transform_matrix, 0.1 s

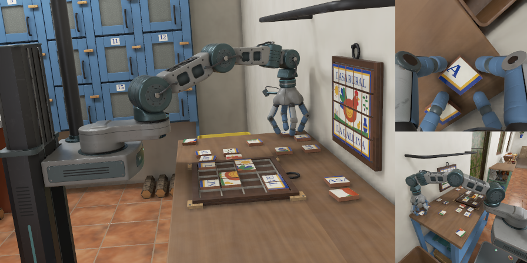R 711 232 846, 0 0 -100, 100 4 0, 64, tips 0 -41 158, 42 0 157, 0 42 158, -42 0 158. Base. Camera 354 -1337 1224, 1 97 -22, 100 -3 -8
matrix: -0.039 0.999 0.001 0.711 0.999 0.039 0.004 0.232 0.004 0.001 -1.000 0.846; gripper: 0.064; thumb: 0.000 -0.041 0.158; index: 0.042 0.000 0.157; middle: 0.000 0.042 0.158; ring: -0.042 0.000 0.158
base: 0.000 0.000 0.000

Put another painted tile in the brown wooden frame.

matrix: -0.041 0.999 0.001 0.711 0.999 0.041 0.004 0.232 0.004 0.002 -1.000 0.846; gripper: 0.061; thumb: 0.000 -0.038 0.158; index: 0.039 0.000 0.157; middle: 0.000 0.039 0.157; ring: -0.039 0.000 0.158
